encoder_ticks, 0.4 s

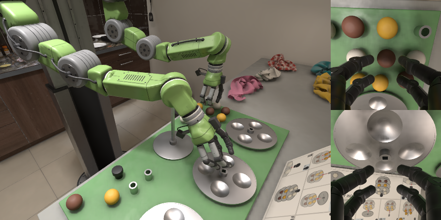R joints -23 27 26 38 13 -62 -68, 725 62 94, 58 20 -79, -32 95 0, 35, tips 18 -25 147, 18 25 147, -18 26 147, -18 -25 147. L joints 18 -2 56 49 46 -128 -61, 518 340 88, 0 0 -100, -1 100 0, 37, tips 18 26 147, 18 -26 147, -18 -26 147, -18 26 147. Torso joints 821. Base. Camera 852 -306 503, -59 60 -55, 73 68 -3
1787,2353,2348,2476,2198,1347,1273,35,18,-25,147,18,25,147,-18,26,147,-18,-25,147,2252,2025,2684,2603,2568,588,1351,37,18,26,147,18,-26,147,-18,-26,147,-18,26,147,821,0,0,2048

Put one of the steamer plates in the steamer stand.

1788,2386,2314,2448,2187,1382,1263,35,18,-25,146,18,25,147,-18,25,147,-18,-25,147,2251,2025,2684,2603,2568,588,1351,37,18,26,147,18,-26,147,-18,-26,147,-18,26,147,821,0,0,2048
